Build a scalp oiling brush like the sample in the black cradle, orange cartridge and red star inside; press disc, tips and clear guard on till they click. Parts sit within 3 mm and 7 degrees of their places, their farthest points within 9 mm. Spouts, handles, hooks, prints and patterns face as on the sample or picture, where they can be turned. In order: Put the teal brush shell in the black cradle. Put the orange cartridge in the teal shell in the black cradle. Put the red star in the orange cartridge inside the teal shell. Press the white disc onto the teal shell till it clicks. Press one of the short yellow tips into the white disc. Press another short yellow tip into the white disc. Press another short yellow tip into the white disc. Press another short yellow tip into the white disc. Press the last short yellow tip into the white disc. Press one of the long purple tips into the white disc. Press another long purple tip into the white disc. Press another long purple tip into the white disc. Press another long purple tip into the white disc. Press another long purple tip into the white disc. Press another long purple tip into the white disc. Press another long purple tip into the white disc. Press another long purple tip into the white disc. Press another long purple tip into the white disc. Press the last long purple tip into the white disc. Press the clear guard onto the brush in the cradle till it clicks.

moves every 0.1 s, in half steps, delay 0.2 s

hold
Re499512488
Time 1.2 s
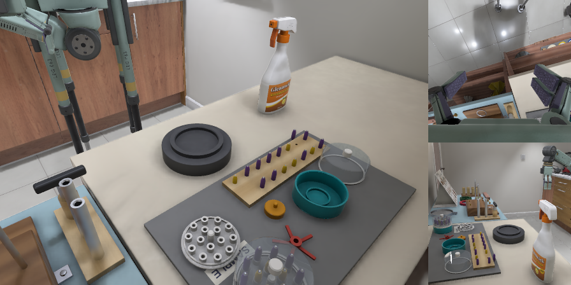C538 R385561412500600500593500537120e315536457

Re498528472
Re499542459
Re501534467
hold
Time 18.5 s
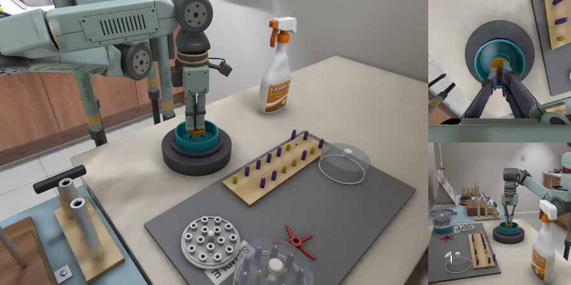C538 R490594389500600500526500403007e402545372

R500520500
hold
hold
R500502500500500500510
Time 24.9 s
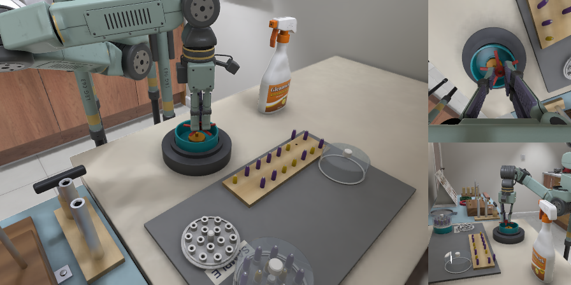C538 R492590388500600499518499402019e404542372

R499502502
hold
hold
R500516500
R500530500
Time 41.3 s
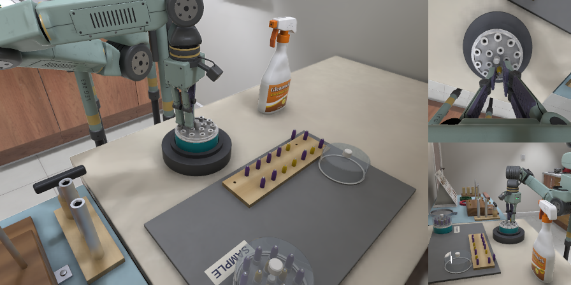C538 R485589391500600500453500412013e398542376

R546458481500476500507
R570472468500470500500
R585488460500468500500
R592508460498468499500
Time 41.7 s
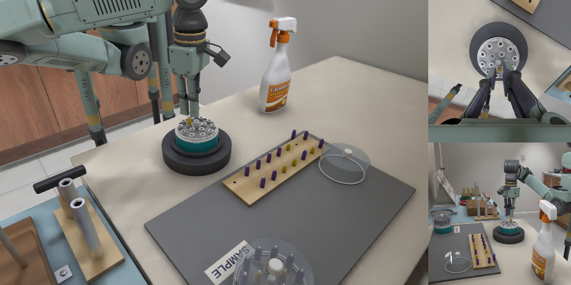C538 R492580388500600500464500407018e407539372

R593522458498466499500
R593534458498466499500
R596542457498466499500
R596548457498468499500
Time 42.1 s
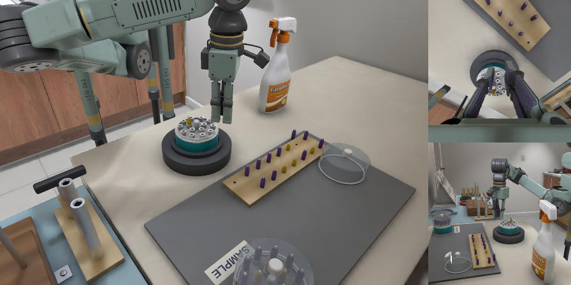C538 R511582380500600500487500401020e426542366

R596550457499468497500
R591550459499466497500
R579546464498468499500
R558540474498474499500
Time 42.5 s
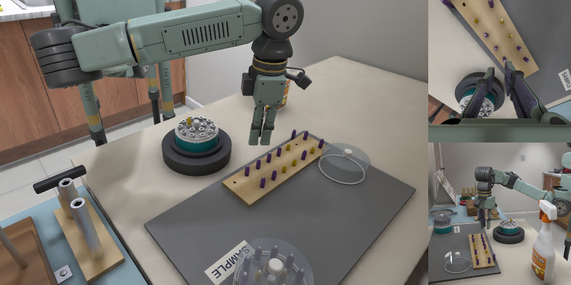C538 R531591371500600501510501401020e445548364

R535534484499480497500
R513520493
R504506497498496499500
hold
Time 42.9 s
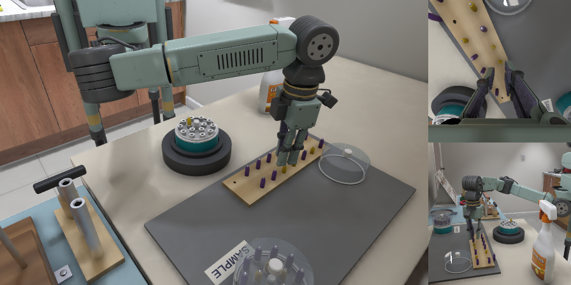C538 R542599367500600501528501404020e452553363

R500500500
hold
hold
hold
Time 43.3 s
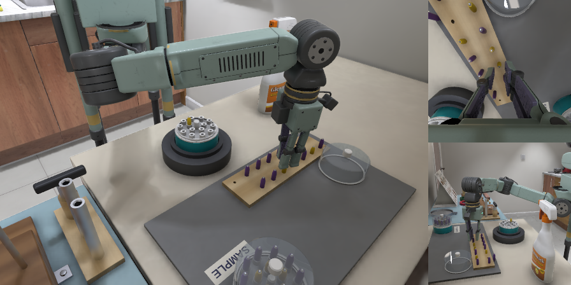C538 R542599367500600500528500404020e453552364

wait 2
R499518502
R499534502
R500536500
R500528500
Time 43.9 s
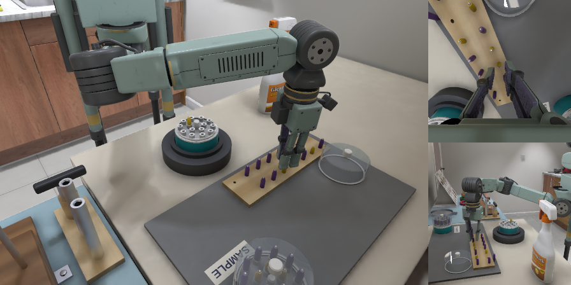C538 R541601367500600500528500404020e452554363

hold
R500506500
R500500500
R500500500500500500480
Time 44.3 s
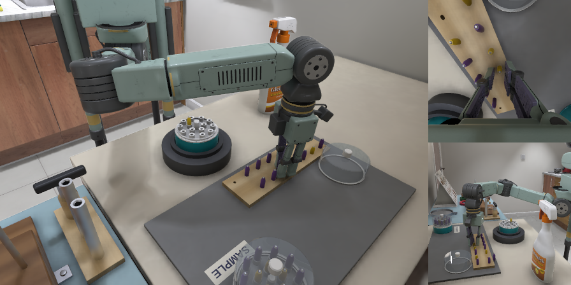C538 R542606367500600500528500404020e452556363

hold
hold
hold
hold
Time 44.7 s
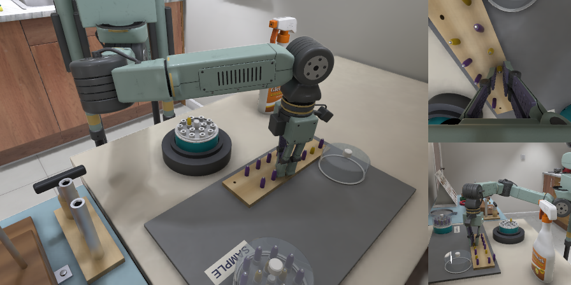C538 R541606367500600500528500404010e452556363

hold
hold
hold
R500494500
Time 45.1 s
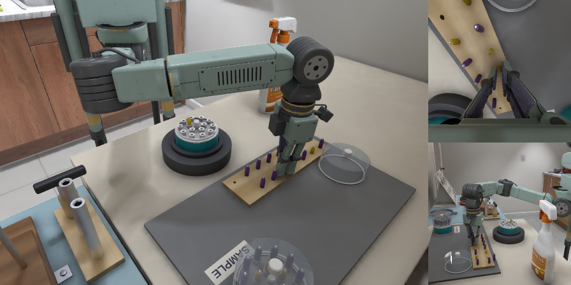C538 R542606367500600500528500404009e452556363

R500484500
R497472501
R497462501
R487456504500494500500
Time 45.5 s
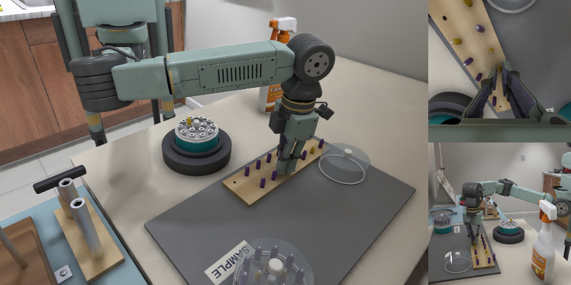C538 R541603367500600500528500404009e452554363

R468454510500486500500
R444454518500480500500
R425452524500476500500
R415454531502476501500
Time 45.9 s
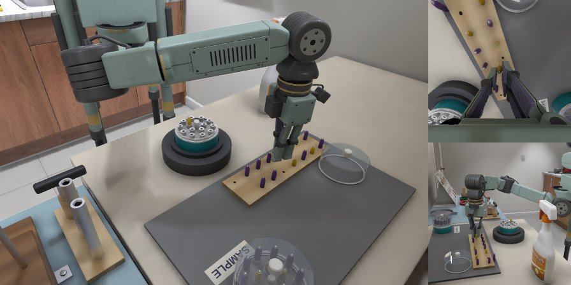C538 R535594369501600499536499407009e446550363

R410458531502476501500e428498501
R408462531501476503500e423496506
R408468531501474503500e414472519
R409476532501474503500e412474523
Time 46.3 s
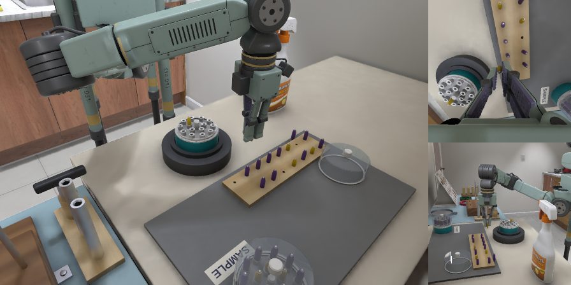C538 R514584376501600499554499416009e430548364

R409484532502476501500e416496520
R410498531502476501500e415506522
R417510527502476501500e415496531
R432518524501478503500e431502525
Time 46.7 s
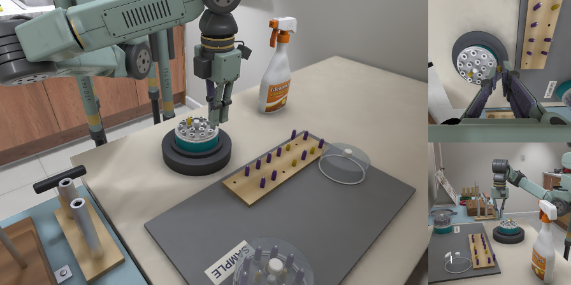C538 R498581381501600499566499425009e412546368

R454522515501482503500e458516512
R478520507502488501500e481520502
R495510502
hold
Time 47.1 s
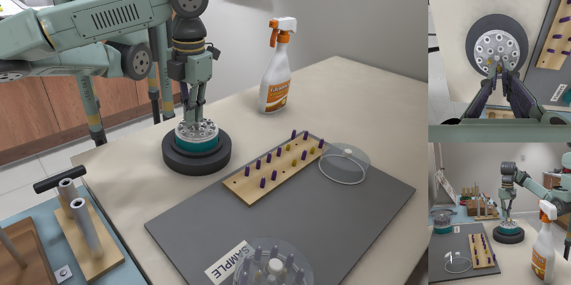C538 R488585384501600500576499435009e401548371

hold
R500500500
R500502500
R500504500
R500510500
R500514500
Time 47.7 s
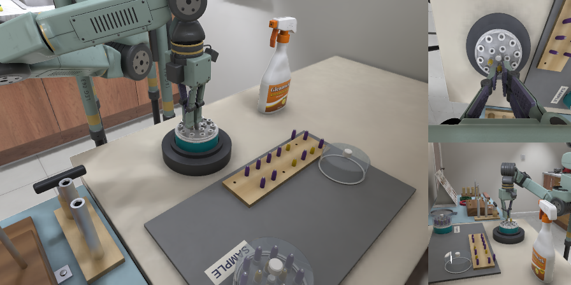C538 R488586384501600500576499435009e401548371

R500514500
R499508497
R499514497
R500518500
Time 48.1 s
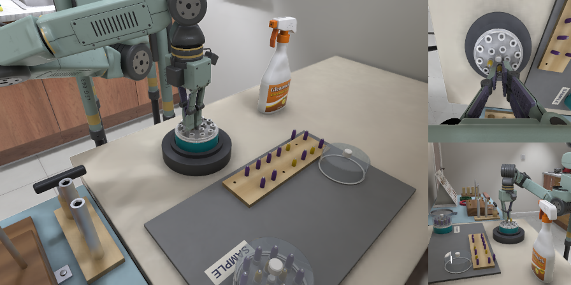C538 R488588384501600500576499435009e401549371

R500518500
R500514500
R500510500
hold
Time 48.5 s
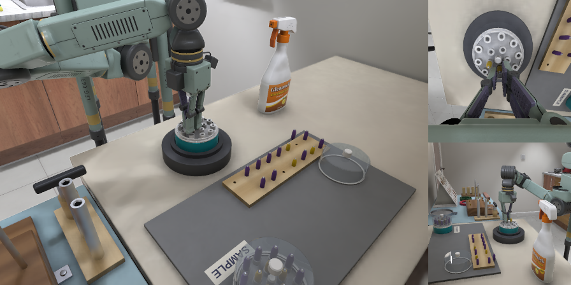C538 R488589384501600500576499435009e400550371

hold
R500506500
R500502500501500503510
R500502500502500501504
R500496500500500500500
R501474498
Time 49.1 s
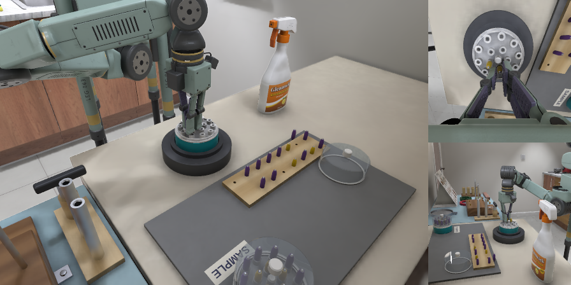C538 R488590384500600500576500435017e401550371

R505452496500496500500
R522442484500488500500
R542448470500480500507
R571468462500476500500
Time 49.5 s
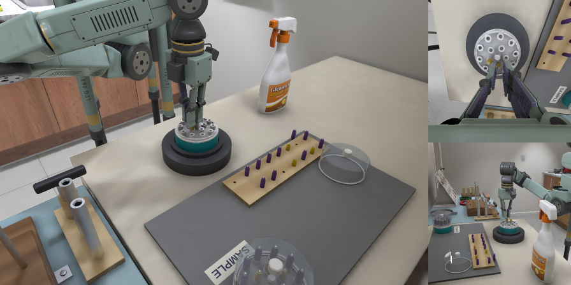C538 R490580382500600500579500439013e403546371

R592494464500476500500
R606516478500474500500
R609530497498474499500
R611540516498474499500
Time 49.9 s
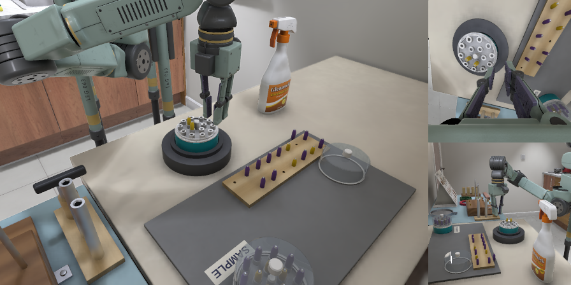C538 R507579376500600501588501452020e421545366

R609544529498474499500
R606546534498474499500
R604544533499476497500
R601546531499476497500
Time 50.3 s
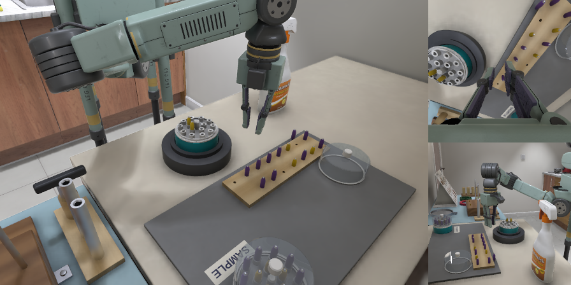C538 R532588382499600500596501471020e444547364

R593550525499476497500
R569548515498478499500
R540540505498484499500
R517524502
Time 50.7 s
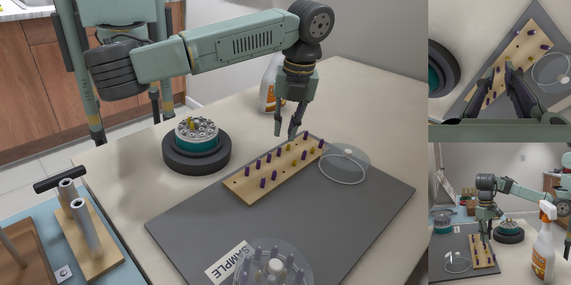C538 R547596387499600500599501485020e461552366

hold
R500502500501500498500
hold
R500502500
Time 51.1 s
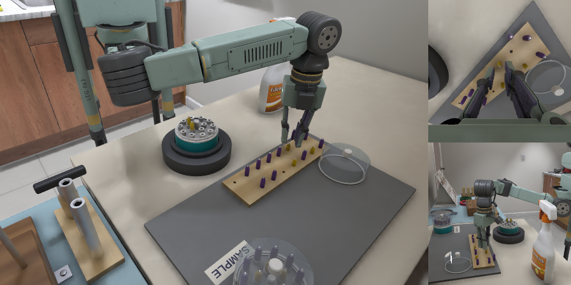C538 R550599387500600500599500489020e463554366

R499516502
R499530502
R499532502
R501526503
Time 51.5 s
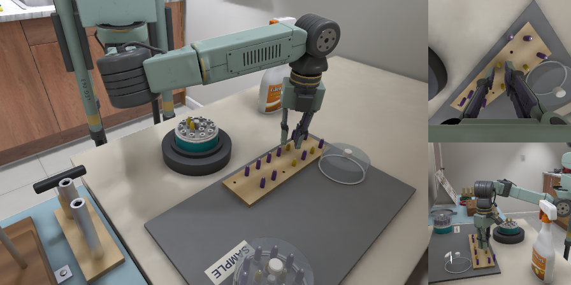C538 R549603387500600500599500489020e463555365

R500516500
R500506500
hold
R502498501500500500480
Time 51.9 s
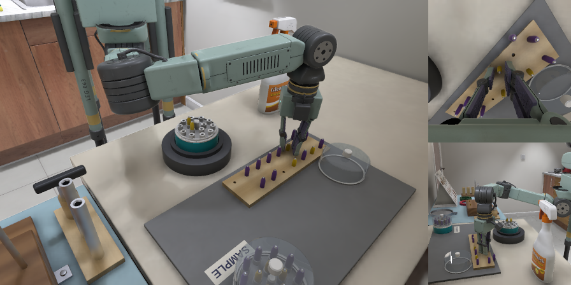C538 R549606387500600500599500489020e463557365

hold
R500500500
hold
hold
hold
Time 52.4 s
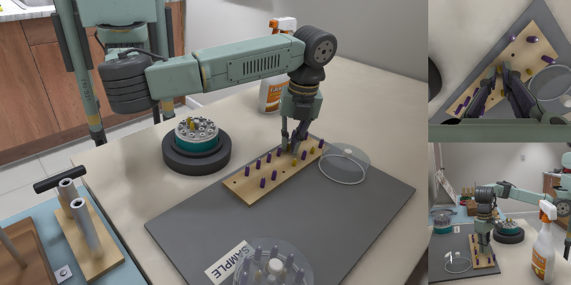C538 R549606387500600500599500489010e463557365

R500498500
R500486500
R498470499500498500500
R491456500500494500500
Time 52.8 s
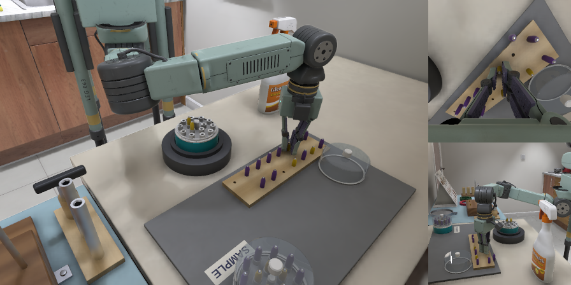C538 R549605387500600500599500489009e463556365

R478450500500488500500
R451446500500478500500
R425446498500472500500
R408446496500470500500
